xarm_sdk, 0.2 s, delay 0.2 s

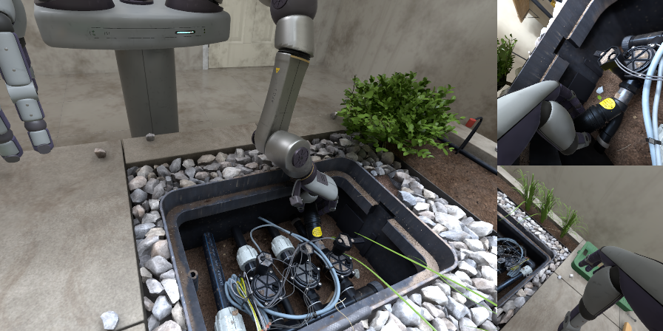R 557 -240 817, 0 0 -100, 100 0 0, 106, tips 16 -12 136, 28 115 137, 6 116 138, -18 116 134. L 566 272 428, -20 10 -98, -44 -90 0, 36, tips 14 -24 136, 25 -77 137, 6 -77 138, -14 -73 134. Camera 875 -184 967, -63 45 -63, 50 86 11
right.set_servo_cartesian([557.0, -240.5, 816.6, 179.9, 0.0, 90.0])
right.set_gripper_position(850)
right.move_thumb(16.4, -12.1, 135.7)
right.move_index(28.4, 114.7, 137.3)
right.move_middle(5.5, 115.7, 137.9)
right.move_ring(-17.6, 115.8, 133.9)
left.set_servo_cartesian([566.0, 271.9, 428.4, -179.9, 12.6, -26.1])
left.set_gripper_position(292)
left.move_thumb(13.9, -24.4, 136.4)
left.move_index(24.8, -77.4, 137.5)
left.move_middle(5.5, -77.0, 138.3)
left.move_ring(-13.7, -72.8, 134.4)

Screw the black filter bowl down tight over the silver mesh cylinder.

right.set_servo_cartesian([557.2, -240.4, 816.5, 179.9, 0.0, 89.9])
left.set_servo_cartesian([564.5, 272.6, 429.7, -180.1, 12.6, -26.8])
left.set_gripper_position(172)
left.move_thumb(18.6, -64.9, 121.3)
left.move_index(22.8, -55.5, 131.1)
left.move_middle(5.5, -63.7, 132.4)
left.move_ring(-13.6, -70.8, 133.9)
